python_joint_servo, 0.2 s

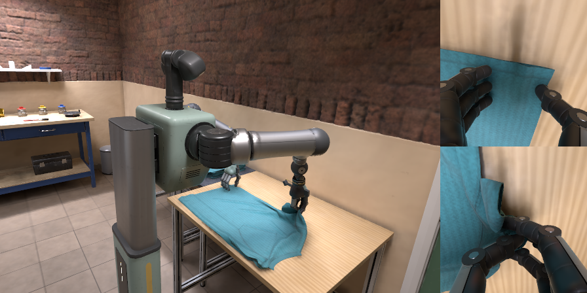R joints 93 26 -118 79 -60 1 145, 626 -184 63, 13 -1 -99, 99 0 13, 0, tips 0 4 139, 23 -8 140, 0 17 150, -23 -8 141. L joints 91 33 -122 77 -60 8 -43, 584 271 20, -3 0 -100, 100 1 -3, 57, tips 0 38 145, 23 -37 146, 0 -37 147, -23 -37 146. Torso joints 790. Base. Camera -406 -860 737, 59 75 -30, 79 -61 4
right.servo_j([1.629, 0.446, -2.059, 1.386, -1.055, 0.019, 2.536])
right.gripper.move(0.000)
right.move_thumb(0.000, 0.004, 0.139)
right.move_index(0.023, -0.008, 0.140)
right.move_middle(0.000, 0.017, 0.150)
right.move_ring(-0.023, -0.008, 0.141)
left.servo_j([1.582, 0.573, -2.127, 1.347, -1.050, 0.139, -0.754])
left.gripper.move(0.057)
left.move_thumb(0.000, 0.038, 0.145)
left.move_index(0.023, -0.037, 0.146)
left.move_middle(0.000, -0.037, 0.147)
left.move_ring(-0.023, -0.037, 0.146)
torso.move(0.790)
base.move(0.000, 0.000, 0.000)

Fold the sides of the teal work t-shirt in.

right.move_thumb(0.000, 0.018, 0.129)
right.move_middle(0.000, -0.011, 0.139)
right.move_ring(-0.023, -0.009, 0.140)
left.servo_j([1.576, 0.572, -2.128, 1.345, -1.045, 0.136, -0.755])
left.gripper.move(0.058)
left.move_ring(-0.023, -0.037, 0.147)
